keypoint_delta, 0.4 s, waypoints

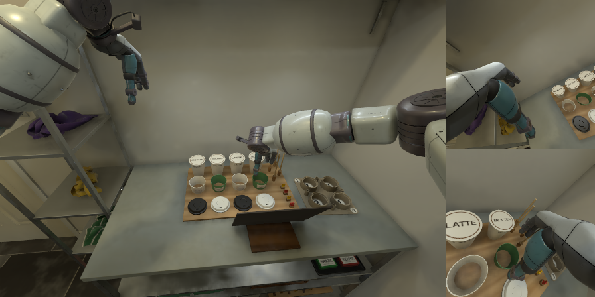R 203 596 674, 0 100 -2, 68 1 73, 103, tips 22 -3 153, 34 120 154, 9 121 154. L -277 184 574, 0 100 0, 12 0 -99, 119, tips 22 14 152, 30 -130 154, 6 -130 154. Base. Camera 746, 0 58 81, 100 0 0

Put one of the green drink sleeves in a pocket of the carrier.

R500555499496500498503499504t500500500i500499500m500500500 L500500500499500500499500500 B500500500
